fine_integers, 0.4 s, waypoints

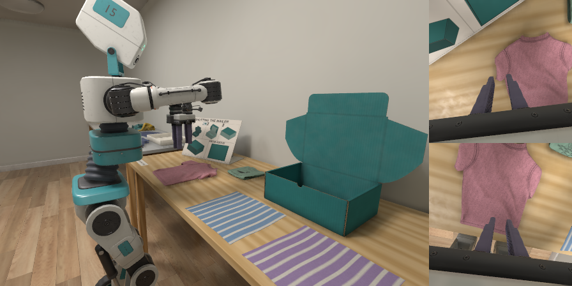R 331 -9 164, 0 -3 -100, 13 -99 3, 25. L 475 159 147, 0 -5 -100, -5 -100 5, 29. Base. Camera -98 -1043 405, 52 83 -20, 84 -54 0
33142,-929,16437,31035,2026,-63,2530,47476,15855,14704,30867,-784,7,2879,0,0,0

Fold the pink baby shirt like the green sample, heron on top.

26025,8830,8469,30603,826,43,2530,49157,15994,7659,30199,157,21,2879,1,-1,-1
